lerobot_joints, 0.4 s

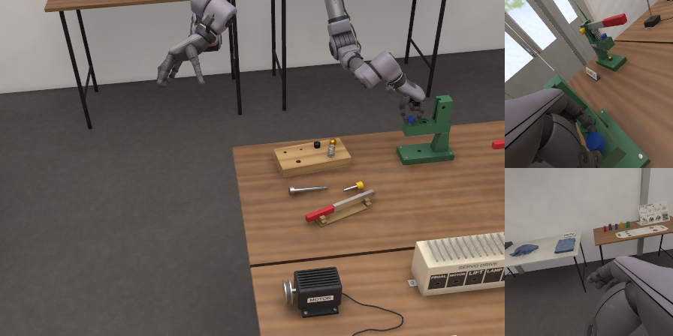R joints 60 0 81 136 103 -82, 723 -308 498, 69 -13 -71, -27 -96 -9, 96, tips 15 -12 123, 26 105 124, 5 106 125, -16 106 122, -40 102 103. L joints 23 10 79 -27 -94 74, 532 446 174, 1 0 -100, -15 -99 0, 10, tips 14 -29 124, 22 -65 126, 5 -43 74, -11 -40 66, -27 -38 59. Torso joints 570. Base. Camera 2187 -235 1330, -78 6 -62, 11 99 -4
{"right_j1.pos": 59.5, "right_j2.pos": 0.0, "right_j3.pos": 80.8, "right_j4.pos": 135.5, "right_j5.pos": 103.4, "right_j6.pos": -82.3, "right_grip.pos": 100, "right_thumb_x.pos": 15.0, "right_thumb_y.pos": -12.1, "right_thumb_z.pos": 123.1, "right_index_x.pos": 25.9, "right_index_y.pos": 105.4, "right_index_z.pos": 124.4, "right_middle_x.pos": 5.0, "right_middle_y.pos": 106.3, "right_middle_z.pos": 125.3, "right_ring_x.pos": -16.1, "right_ring_y.pos": 106.2, "right_ring_z.pos": 121.7, "right_little_x.pos": -39.7, "right_little_y.pos": 102.0, "right_little_z.pos": 103.2, "left_j1.pos": 23.2, "left_j2.pos": 9.7, "left_j3.pos": 79.4, "left_j4.pos": -27.2, "left_j5.pos": -93.6, "left_j6.pos": 74.1, "left_grip.pos": 11, "left_thumb_x.pos": 14.0, "left_thumb_y.pos": -29.0, "left_thumb_z.pos": 124.3, "left_index_x.pos": 22.0, "left_index_y.pos": -65.0, "left_index_z.pos": 126.2, "left_middle_x.pos": 5.0, "left_middle_y.pos": -43.2, "left_middle_z.pos": 74.3, "left_ring_x.pos": -11.3, "left_ring_y.pos": -39.6, "left_ring_z.pos": 66.0, "left_little_x.pos": -27.1, "left_little_y.pos": -37.7, "left_little_z.pos": 59.2, "t1.pos": 570.5, "forward.pos": 0.0, "left.pos": 0.0, "turn_left.pos": 0.0}

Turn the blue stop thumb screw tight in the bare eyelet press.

{"right_j1.pos": 59.5, "right_j2.pos": -0.1, "right_j3.pos": 80.8, "right_j4.pos": 135.6, "right_j5.pos": 103.4, "right_j6.pos": -82.3, "right_grip.pos": 100, "right_thumb_x.pos": 15.0, "right_thumb_y.pos": -12.0, "right_thumb_z.pos": 123.1, "right_index_x.pos": 25.9, "right_index_y.pos": 105.4, "right_index_z.pos": 124.4, "right_middle_x.pos": 5.0, "right_middle_y.pos": 106.3, "right_middle_z.pos": 125.3, "right_ring_x.pos": -16.1, "right_ring_y.pos": 106.2, "right_ring_z.pos": 121.8, "right_little_x.pos": -39.7, "right_little_y.pos": 102.0, "right_little_z.pos": 103.2, "left_j1.pos": 14.5, "left_j2.pos": 16.8, "left_j3.pos": 92.1, "left_j4.pos": -9.1, "left_j5.pos": -80.1, "left_j6.pos": 44.8, "left_grip.pos": 0, "left_thumb_x.pos": 16.6, "left_thumb_y.pos": -45.0, "left_thumb_z.pos": 120.1, "left_index_x.pos": 21.0, "left_index_y.pos": -48.2, "left_index_z.pos": 120.2, "left_middle_x.pos": 5.0, "left_middle_y.pos": -43.2, "left_middle_z.pos": 71.3, "left_ring_x.pos": -11.3, "left_ring_y.pos": -39.6, "left_ring_z.pos": 63.0, "left_little_x.pos": -27.1, "left_little_y.pos": -37.7, "left_little_z.pos": 57.2, "t1.pos": 570.5, "forward.pos": 0.0, "left.pos": 0.0, "turn_left.pos": 0.0}
